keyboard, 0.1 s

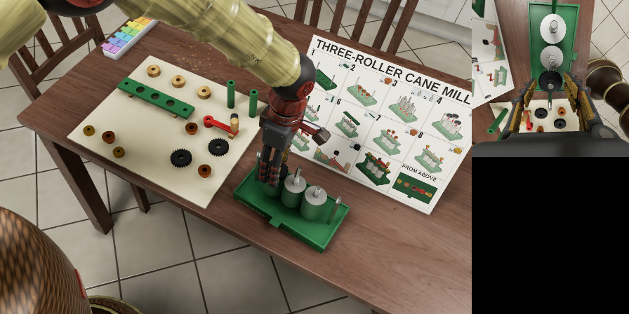R 103 775 519, 0 100 -1, -51 -1 -86, 63. Camera 898, 1 82 57, 100 -1 0

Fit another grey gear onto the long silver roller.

> z5
